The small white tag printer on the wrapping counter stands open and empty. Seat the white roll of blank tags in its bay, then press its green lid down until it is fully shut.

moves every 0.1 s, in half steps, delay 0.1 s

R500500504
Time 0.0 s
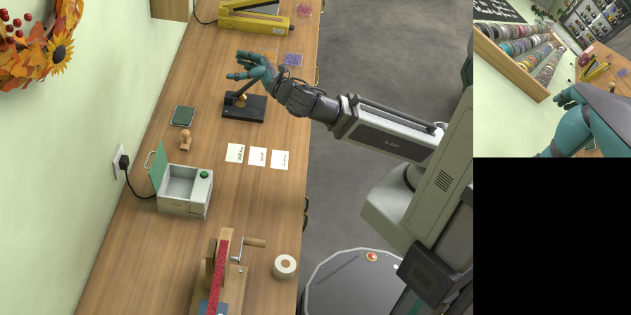C547 R518724548403508522522505597093t515490622i521603619m504605623r487605619l472601598e583732511

hold
Ri501500500r500493502l500498501
Ri502500500m501500500r500464501l501481507
Rm502500500r501442485l504457503
Rm502500500r503439464l509440482
Ri501500500r504462462l509452467
Rr503484472
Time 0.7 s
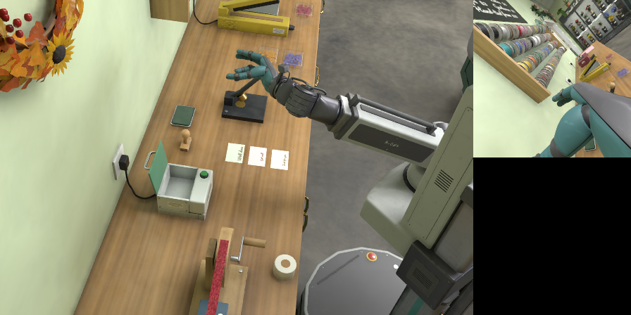C547 R518724548403508522522505597093t515490622i523603619m506605623r489547607l475558602e583732511

Rr501497490l502495487
Rr500499497l502499498
R497500501501498496500r500499498l501499498
R494502500506496489500
R488504498511492483500
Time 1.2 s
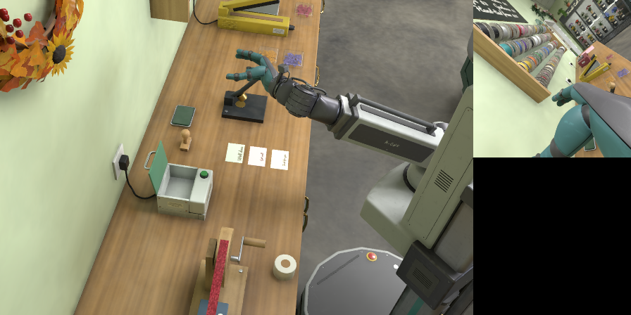C547 R517724548403509521522504598093t515490622i524603619m506605623r491532581l481533574e583732511

R484506498515488478500l501500498
R484508498515486476500r500500499
R482508496518484475500
R482510496520480473500
R484510496520478475500r500500499
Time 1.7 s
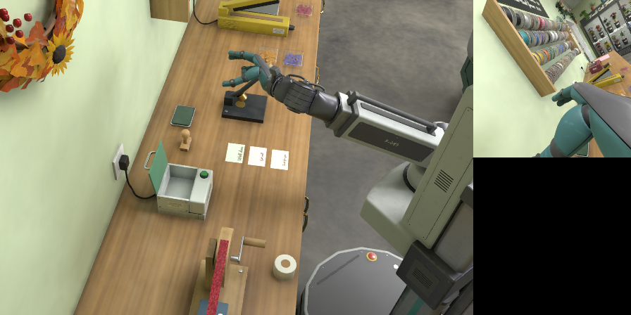C547 R513727546405527513510487599093t515490622i524603619m506605623r491531579l482533571e582731513

R486512497519478477500
R487512495519478477500
R487512495521476478500t500501500m500499500
R489514496520474480500
R491514497521474482500
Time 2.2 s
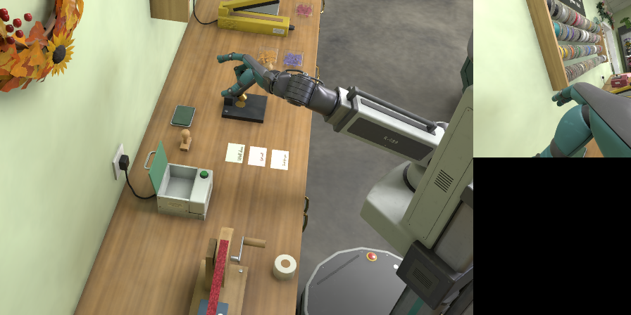C547 R509731543411546501484468593093t515490622i524603619m506605623r491531579l482533570e582730518

R491514495521474484500
R494516493520472486500i500499500
R496518494520470486500
R496518492520470486500
R496518492519470488500i500501500
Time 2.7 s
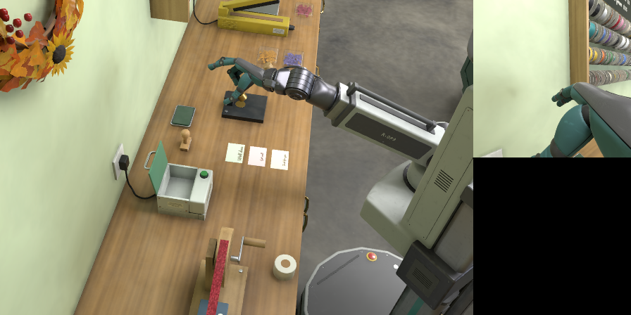C547 R507736540421560490456455577093t515491622i524602619m506604623r491531579l482533570e583731524

R499518491519468490500i500500501
R502520490518468492500
R502520488518468492500
R502522488517466494500
R505524487517466494500t500501500m500499500
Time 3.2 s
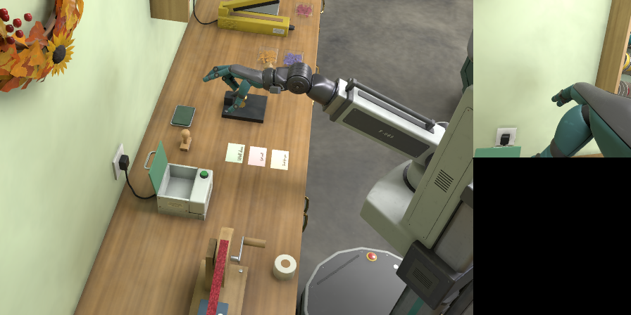C547 R507742535433571479430448548093t515491622i524602620m506604623r491531579l482533570e584733532

R507524488518466496500
R508524484518466498500
R508526484516466497500
R511526483516464497500
R513528481518464498500
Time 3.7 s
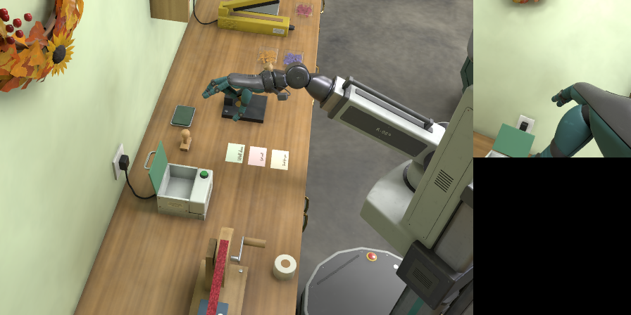C547 R509749531442576473419444518093t515492622i524602620m506603623r491531579l482533570e583736537

R514528480517466500500
R515528478515466501500
R517530477515464501500m500499500
R517530477515464501500
R518530475514464503500
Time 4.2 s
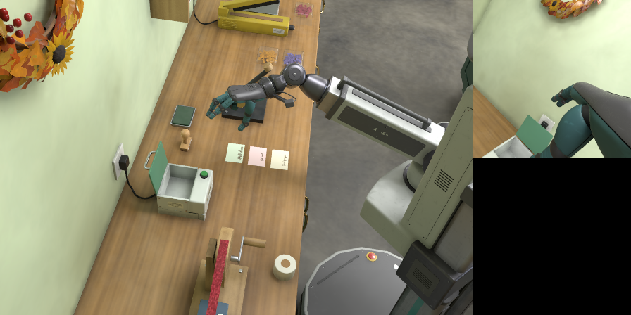C547 R513757523451581468419444481093t515492622i524602620m506603623r491531579l482533570e581740542

R520532473514464503500
R523534472514466503500t500501500i500499500
R524534470514466503500
R525536467514464503500
R525536467513464505500i500502499
